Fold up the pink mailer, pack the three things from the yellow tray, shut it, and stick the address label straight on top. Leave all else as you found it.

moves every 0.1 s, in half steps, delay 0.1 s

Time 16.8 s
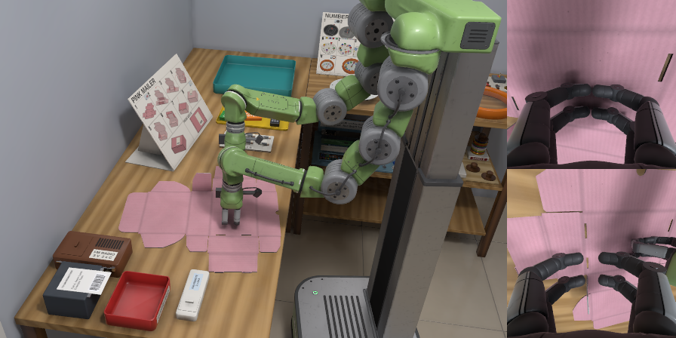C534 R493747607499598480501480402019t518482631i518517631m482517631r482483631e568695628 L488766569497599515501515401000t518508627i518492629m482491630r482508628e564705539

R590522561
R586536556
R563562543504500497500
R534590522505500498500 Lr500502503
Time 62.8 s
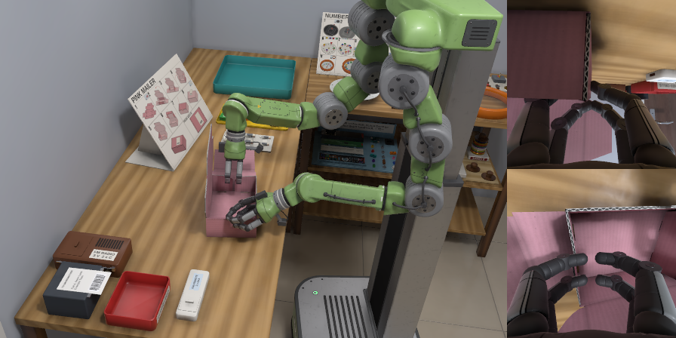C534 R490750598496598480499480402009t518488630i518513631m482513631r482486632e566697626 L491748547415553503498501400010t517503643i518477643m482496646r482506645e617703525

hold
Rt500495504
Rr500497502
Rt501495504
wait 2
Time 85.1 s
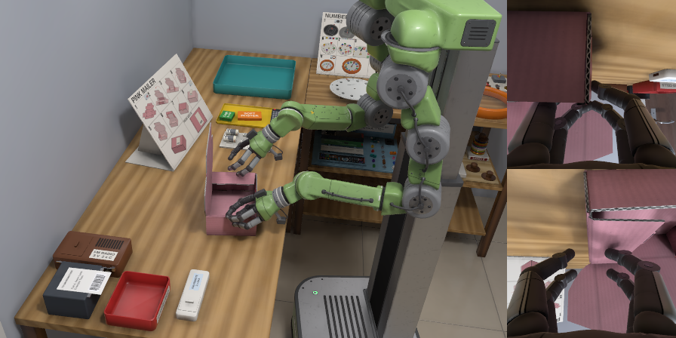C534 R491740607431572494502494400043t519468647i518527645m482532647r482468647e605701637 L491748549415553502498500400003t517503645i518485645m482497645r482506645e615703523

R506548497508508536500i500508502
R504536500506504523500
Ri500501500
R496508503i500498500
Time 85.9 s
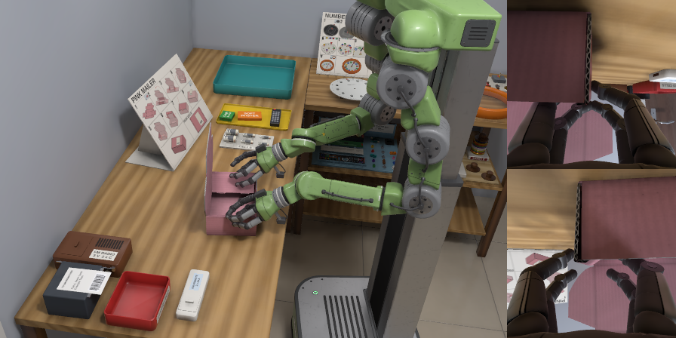C534 R492747606416554501498499400052t519468647i518536648m482532647r482468647e610702643 L491748549415553502498500400003t517503645i518485645m482497645r482506645e615703523

hold
Rt500503500i500499499m500497500r500503500
R497504510t500505500m500495500r500505500
R496502516t500505500m500495500r500505500
R497502514t500505500i500499500m500495500r500505500
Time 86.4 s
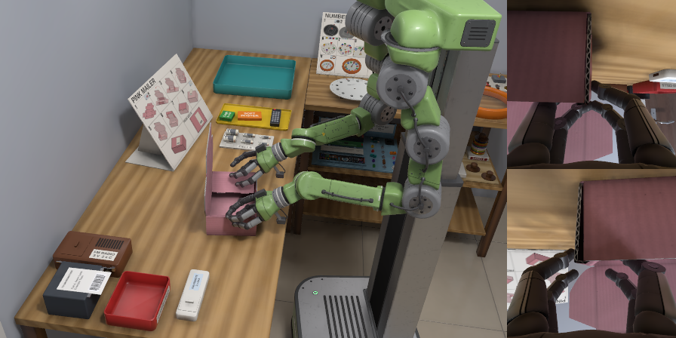C534 R492747606416554501498499400050t519472647i518538647m482529647r482471647e610702643 L491748549415553502498500400003t517503645i518485645m482497645r482506645e615703523

Rt500505500i500499500m500494500r500505500
Rt500505500i500499500m500495500r500505500
Rt500505500i500499500m500494500r500505500
Rt500505500i500499500m500494500r500505500
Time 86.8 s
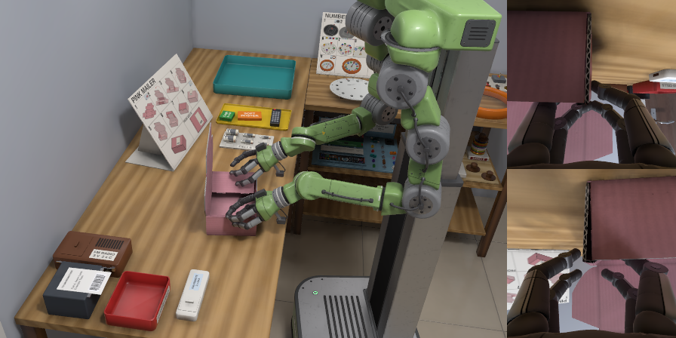C534 R492747607416554501498499400047t519477647i518541647m482523647r482476647e611702643 L491748549415553502498500400003t517503645i518485645m482497645r482506645e615703523

Rt500505500i500499500m500494500r500505500
Rt500505500i500499500m500494500r500505500
Rt500505500i500499500m500494500r500505500
Rt500505500i500499500m500494500r500505500
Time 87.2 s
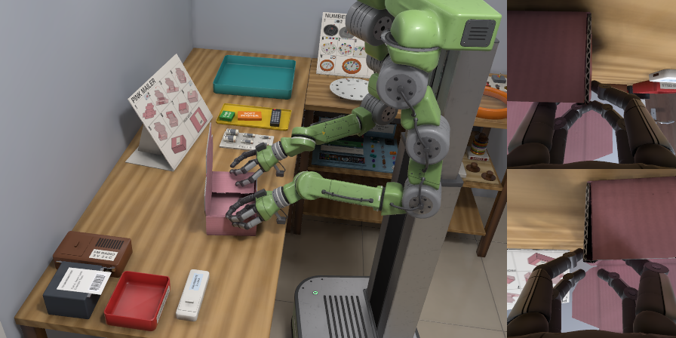C534 R492747608416554502498500400042t519483647i518541647m482517647r482482647e611702643 L491748549415553502498500400003t517503645i518485645m482497645r482506645e615703523

Rt500505500i500499500m500494500r500505500
Rt500505500i500499500m500494500r500505500
Rt500505500i500499500m500494500r500506500
Rt500500499m500494500r500506500
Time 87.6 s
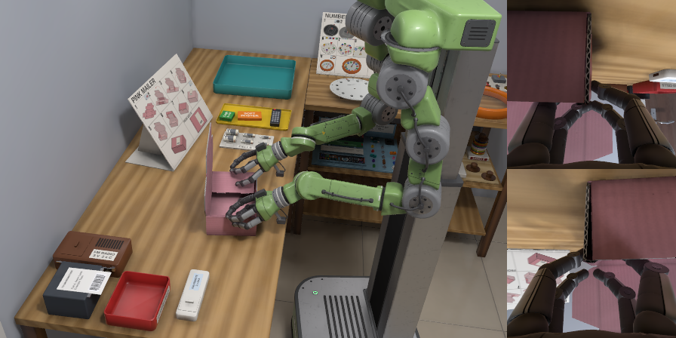C534 R492747608416554502498500400036t519490647i518542647m482509647r482488647e611702643 L491748549415553502498500400003t517503645i518485645m482497645r482506645e615703523

Rt500499500i500499500r500506500
Rt500506498i500493500m500493497r500506497
Rt500517493i500477496m500480488r500520489
Rt500525487i500462490m500468478r500531479
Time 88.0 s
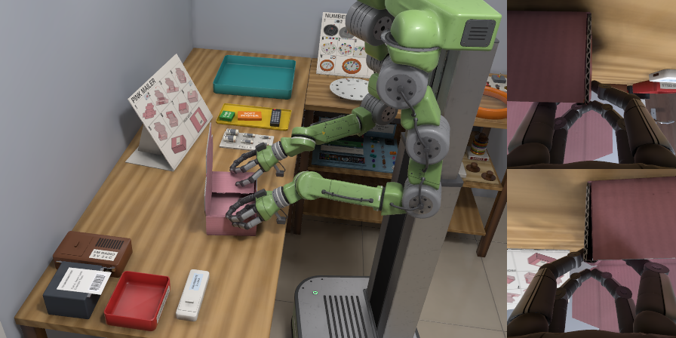C534 R492747608416554502498500400034t519491647i518541647m482505647r482493647e611702643 L491748549415553502498500400003t517503645i518485645m482497645r482506645e615703523

Rt500524485i500461488m500465475r500534476
Rt500525484i500472490m500464474r500536475
Rt500525485i500479493r500536476
Ri500480493
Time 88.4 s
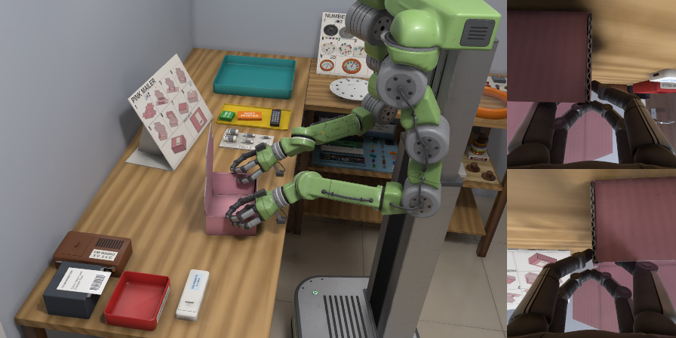C534 R492747608416554502498500400009t518498644i518523644m482504646r482494646e611702643 L491748549415553502498500400003t517504645i518485645m482497645r482506645e615703523

hold
Ri500479492
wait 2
Rt500512493i500489497m500480489r500520490
Rt500501500i500499500m500499500r500501500
Rt500499500i500501500m500501500r500499500
Rt500499499i500502500m500501499r500499499
Rt500500499i500501500m500501499r500499499
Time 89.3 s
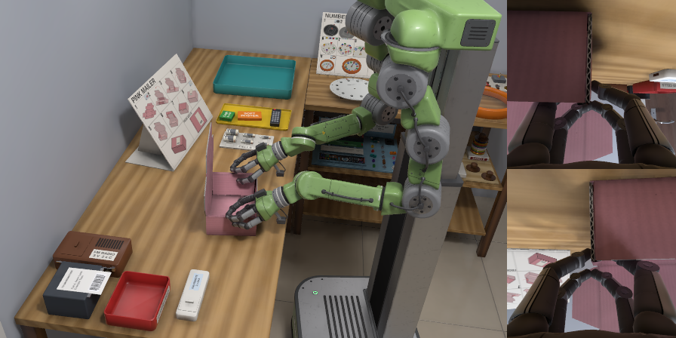C534 R493747608416554502498500400015t518495646i518526645m482506647r482492647e611702643 L491748549415553502498500400003t517504645i518485645m482497645r482506645e615703523

Rt500500499i500501500m500502500r500498500
Rt500488500i500509501m500512500r500490500
Rt500484500i500513502m500514501r500488501
Rt500484500i500514501m500512500r500490500
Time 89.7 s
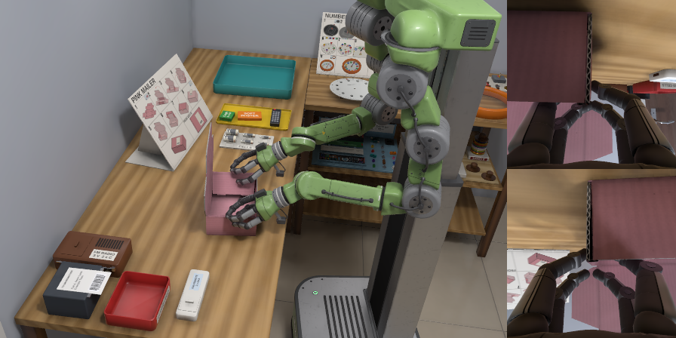C534 R492747608416554502498500400028t518487646i518532645m482512646r482487646e611702643 L491748549415553502498500400003t517504645i518485645m482497645r482506645e615703523

Rt500494500i500511501
Rt500500501r500498500
R497500501m500501500
R496500500502500492500
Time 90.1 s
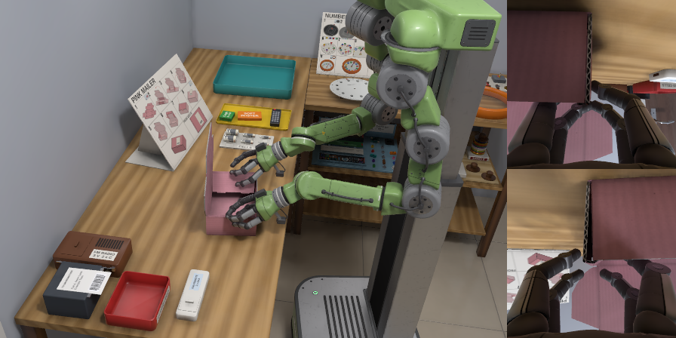C534 R492747608416554502498500400050t518478646i518544647m482521646r482480646e611702643 L491748549415553502498500400003t517504645i518485645m482497645r482506645e615703523

R493502501500500478500t500501500i500499500
R491506500500500466500i500497500
R491508500500500462500i500496500
R492510498501500460500i500495500
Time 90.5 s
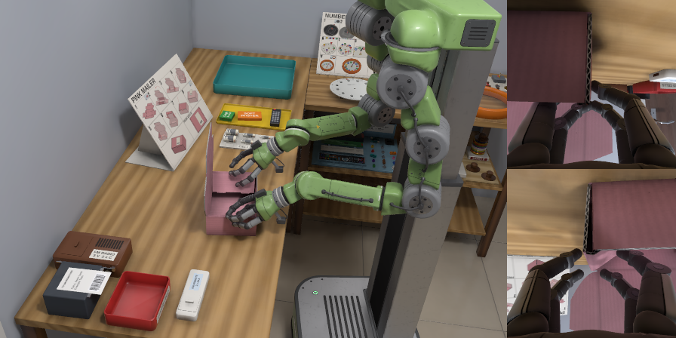C534 R492747608426567502498500400050t518479647i518545647m482521646r482479647e608702640 L491748549415553502498500400003t517504645i518485645m482497645r482506645e615703523

R492510498501500460500i500495500
R491508500500500462500i500494500
R491508500500500462500
R491510500500500462500i500495500
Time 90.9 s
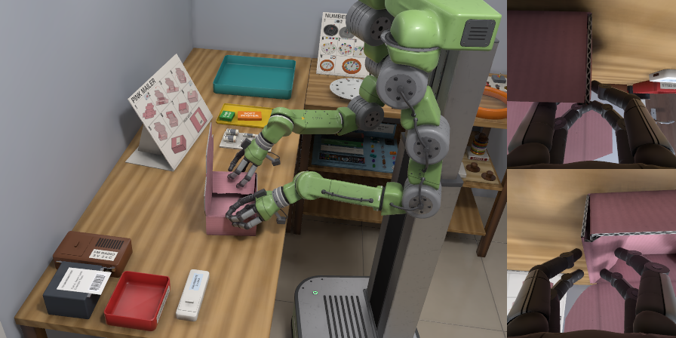C534 R491749607446584501498500400047t518479647i518542647m482521646r482479647e598702634 L491748549415553502498500400003t517503645i518485645m482497645r482506645e615703523

R491512500501500460500i500495500
R490520502501500460500i500498500
R490528502501500460500
R491540504498502461500i500499500m500498500
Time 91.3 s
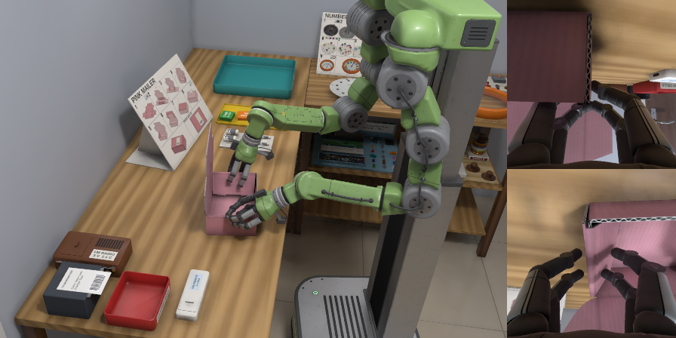C534 R491752607471596501499500400042t518479647i518537647m482523646r482479647e583701629 L491748549415553502498500400003t517503645i518485645m482497645r482506645e615703523

R491550504500502462500i500498500m500497500
R493546505501500469500i500496500m500496500
Ri500495500m500494500
Ri500495500m500491499
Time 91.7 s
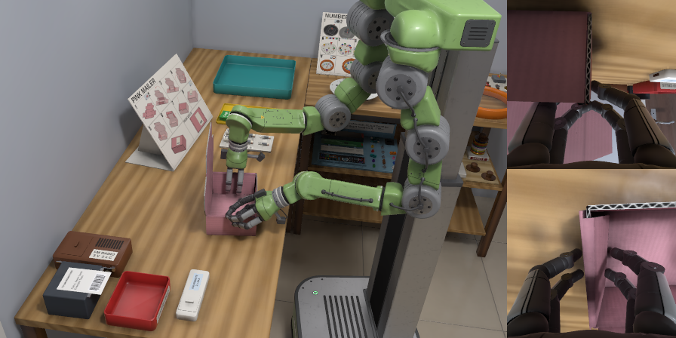C534 R490759607492600500498500400040t518479647i518536647m482527647r482479647e569699626 L491749549415553502498500400003t517503645i518485645m482497645r482506645e615703523

Ri500495500m500489499
Ri500495500m500487498
R499510506501502498500t500505500i500495500m500495499r500505500
Ri500498500m500497499
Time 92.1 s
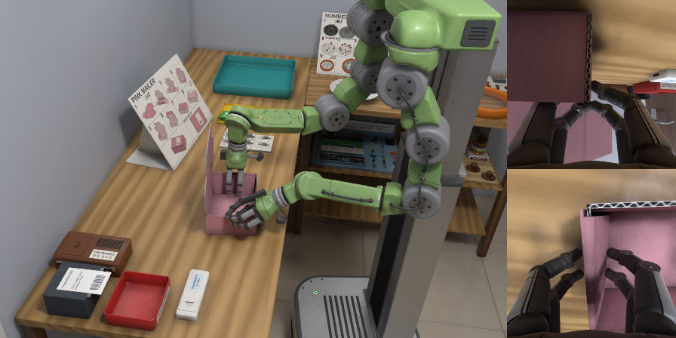C534 R490760607494600499499499400035t518479647i518530647m482528648r482479647e568698626 L491749549415553502498500400003t517503645i518485645m482497645r482506645e615703523

Rt500505500i500500499r500505500
Rt500505500m500498499r500505500
Rt500505500i500499500m500498499r500505500
R500506504t500505500i500500501m500498499r500505500
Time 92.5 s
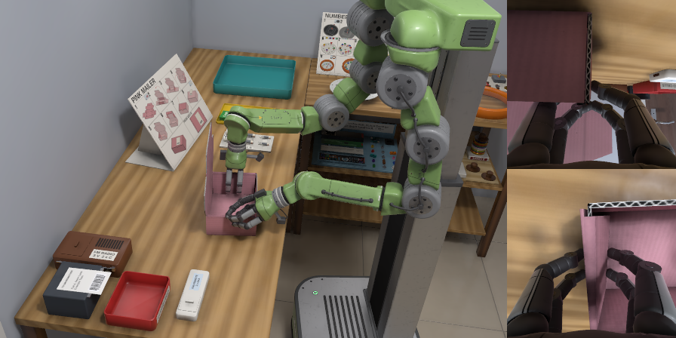C534 R490760607495600499498499400028t518486647i518531646m482530647r482486647e568698626 L491749549415553502498500400003t517503645i518485645m482497645r482506645e615703523

Rt500505500m500499500r500505500
Rt500505500m500499500r500505500
Rt500500499m500499500r500505500
Rt500505497i500491498m500492498r500507497
Rt500515492i500475492m500476493r500520489
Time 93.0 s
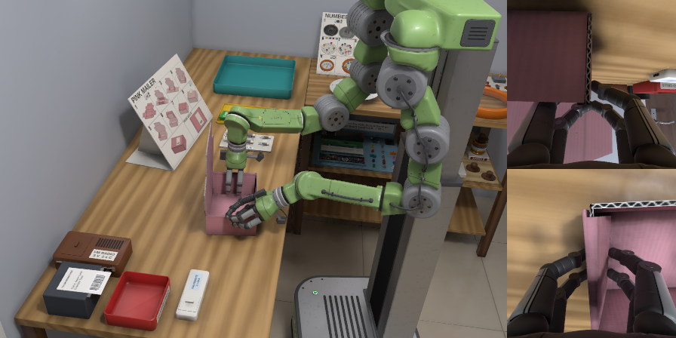C534 R490760607495600500498499400026t518490647i518532647m482532647r482491647e568698626 L491749549415553502498500400003t517503645i518485645m482497645r482506645e615703523

Rt500524487i500462485m500463485r500532479
Rt500525485i500459482m500460483r500535476
Ri500467485m500467486
Rt500521488i500477490m500476490r500530479
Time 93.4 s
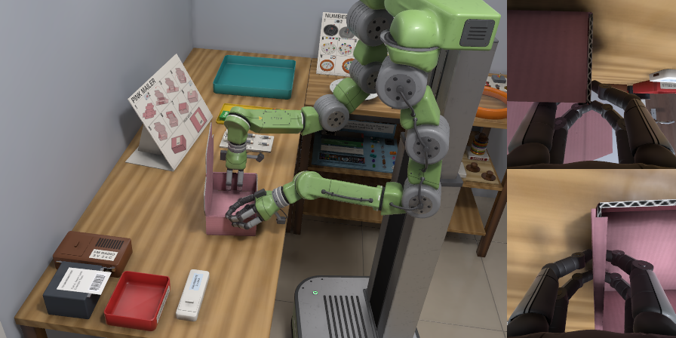C534 R490761608495600500498500400003t518497643i518516643m482517643r482497644e568699626 L491748549415553502498500400003t517504645i518485645m482497645r482506645e615703523

hold
Rr500530479
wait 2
Rt500511494i500488495m500487495r500516491
Rt500499500i500499500m500499500r500501500
Ri500501500m500501500r500499500
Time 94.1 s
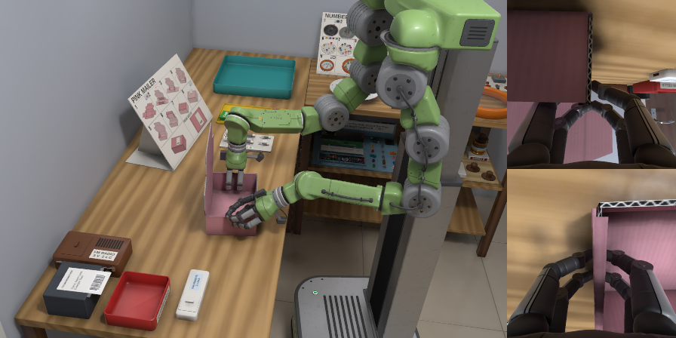C534 R490761608495600500498500400004t518497644i518517644m482517643r482497644e568699626 L491748549415553502498500400003t517504645i518485645m482497645r482506645e615703523

Rt500499499i500502500m500502500r500499499
Rt500500499i500502500m500502500r500500499
Rt500499499i500503500m500503500r500500499
Rt500489500i500506501m500506501r500490500
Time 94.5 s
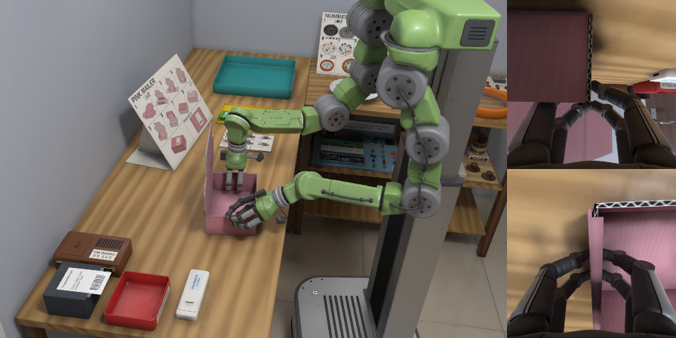C534 R490761608495600500498500400010t518493645i518519644m482519644r482493645e568699626 L491748549415553502498500400003t517504645i518485645m482497645r482506645e615703523

Rt500486501i500506502m500506502r500486501
Rt500488502i500504502m500504502r500486501
Rt500495502i500501502m500501502r500493502
Ri500498501m500499501r500498501
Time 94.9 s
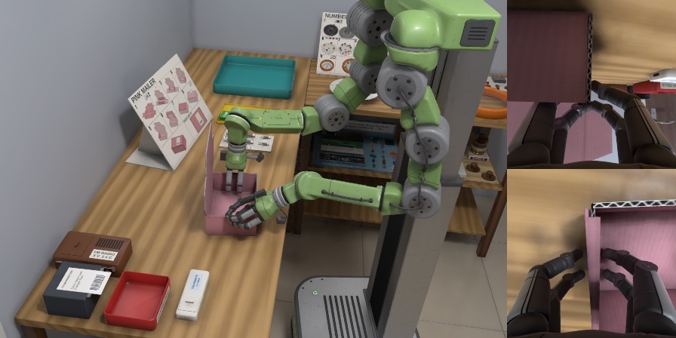C534 R490761607495600500498500400029t518480646i518525646m482525646r482480646e568699626 L491748549415553502498500400003t517504645i518485645m482497645r482506645e615703523

Rt500501500i500497500m500497500
R497488501501500503500i500496500m500496500r500501500
R498464499500500504500m500496500
R501454498500500513500
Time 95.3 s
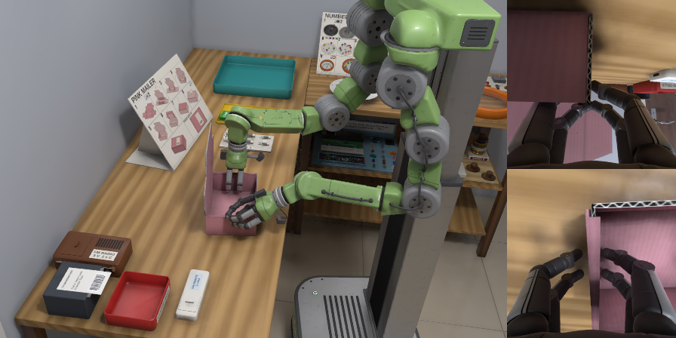C534 R490759607494600500498500400026t518480646i518522646m482522646r482480647e568699626 L491748549415553502498500400003t517504645i518485645m482497645r482506645e615703523

R503464499500500525500
R506480501501500532500i500499500
R506488501501500537500
R504494500501500537500
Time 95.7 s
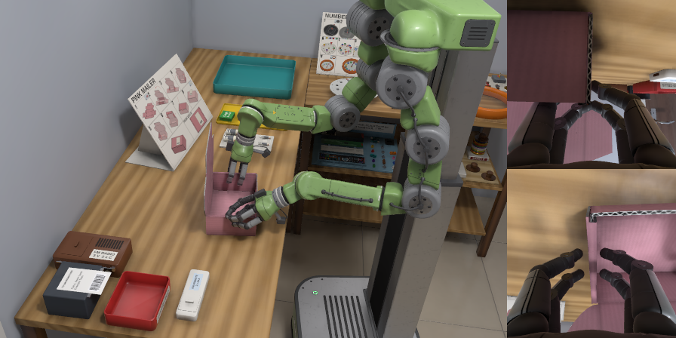C534 R491752607479598501498500400024t518480646i518521646m482520646r482480647e577700628 L491748549415553502498500400003t517504645i518485645m482497645r482506645e615703523

R504496500501500537500
R504496502499500536500
R504494502498500538500
R504494502500500538500
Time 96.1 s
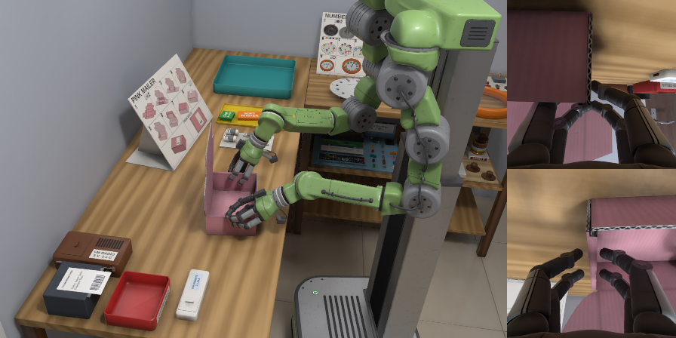C534 R491751607455589501498500400024t518480646i518520646m482520646r482480647e591702632 L491748549415553502498500400003t517504645i518485645m482497645r482506645e615703523

R504496500501500537500
R504496500501500537500
R504496502501500537500
R502496501501498537500
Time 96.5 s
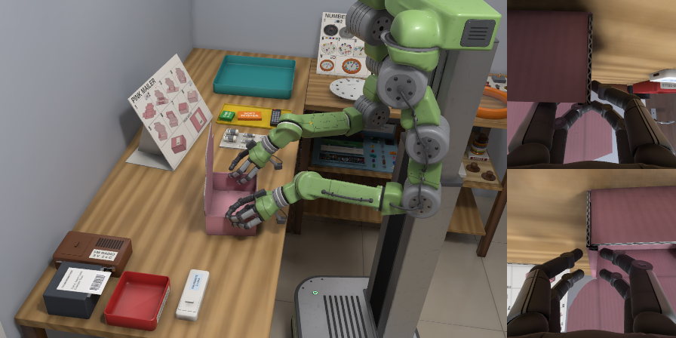C534 R492748607431572502497500400024t518480646i518520646m482520646r482480647e603703637 L491748549415553502498500400003t517504645i518485645m482497645r482506645e615703523

R502496501500498538500
R503498499498500529500
R501500498499500515500
hold
